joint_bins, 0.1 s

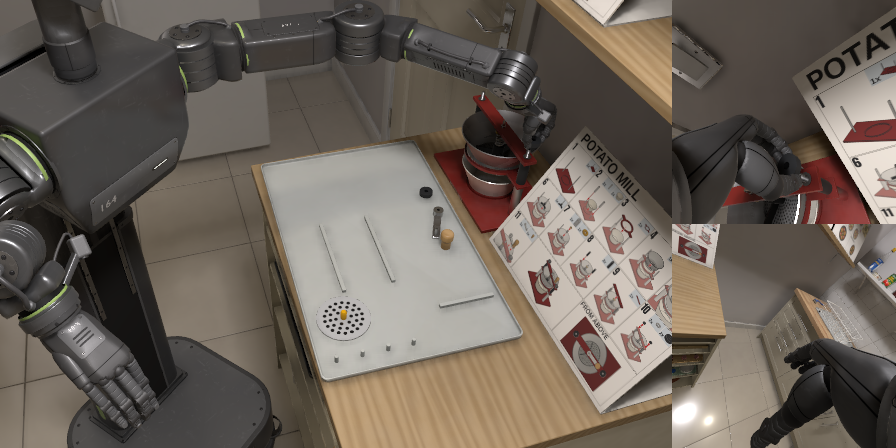R joints 150 87 -127 137 80 -79 51, 401 -299 318, 0 0 -100, 100 0 0, 81, tips 13 -10 103, 18 89 104, 3 90 105, -11 90 102, -24 88 86. L joints 91 55 -93 54 56 -76 75, 606 571 208, 1 0 -100, -33 -95 -1, 22, tips 13 -22 104, 18 -57 105, 4 -56 106, -10 -51 102, -23 -52 92. Torso joints 775. Base. Camera 848 -521 1012, -38 60 -70, 84 54 0

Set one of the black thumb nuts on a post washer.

128 128 128 128 128 128 128 255 128 128 128 128 128 128 128 128 128 128 128 128 128 128 128 128 129 128 132 127 127 130 24 128 128 128 128 128 128 128 128 128 128 128 128 128 128 128 128 128 128 128
